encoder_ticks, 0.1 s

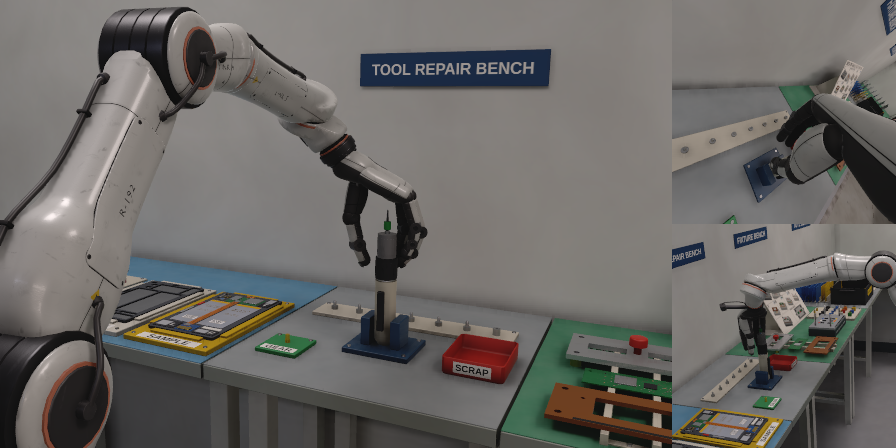R joints -2 31 72 -57 73 52, 773 -78 157, -1 -1 -100, 54 -84 0, 33, tips 21 39 176, 30 92 178, 6 94 178, -18 96 173, -39 98 155. Torso joints 397. Camera -304 -425 422, 91 37 -18, 37 -93 1
2022,2397,2866,1401,2883,2643,33,21,39,176,30,92,178,6,94,178,-18,96,173,-39,98,155,397

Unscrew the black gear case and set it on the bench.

2057,2348,2938,1421,2828,2649,33,21,40,176,30,93,178,6,93,177,-18,93,172,-39,98,155,397
